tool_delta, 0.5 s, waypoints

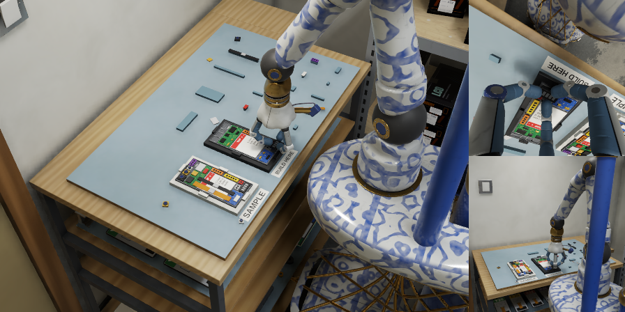R 69 1084 1025, 1 100 0, -53 0 -85, 17, tips 0 -17 132, 15 8 132, -14 8 132. Base. Camera 1120, -2 74 67, 100 3 0

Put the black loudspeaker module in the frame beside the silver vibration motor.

R499500506500499498497t500500500i497500499m502499499 B500500500
